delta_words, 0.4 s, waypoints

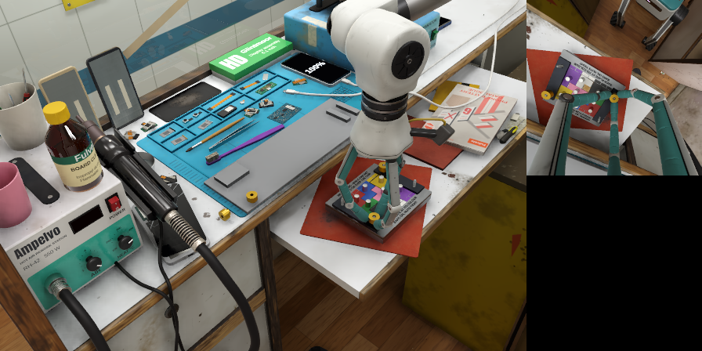R 130 589 566, 0 100 0, -69 0 -72, 13, tips 0 -13 198, 11 6 199, -11 6 199. Base. Camera 1339, -5 65 76, 100 8 0

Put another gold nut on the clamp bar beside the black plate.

R up 4 ccw 29 open 4t500497501i501501500m499501500 B500500500
